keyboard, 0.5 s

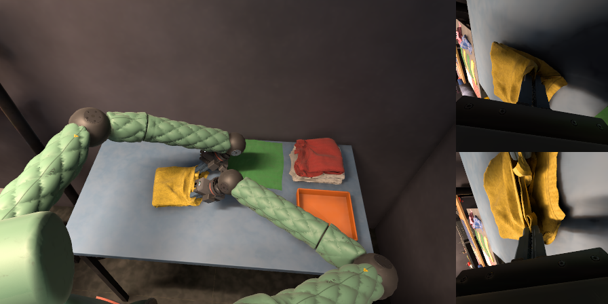R -141 1059 652, -68 71 19, 73 69 4, 3. L -132 1060 771, -70 71 -6, 72 70 -6, 4. Base. Camera 1097, -1 77 63, 100 1 0

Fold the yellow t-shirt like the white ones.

R> a5 r5 z16 L> a4 r5 z15
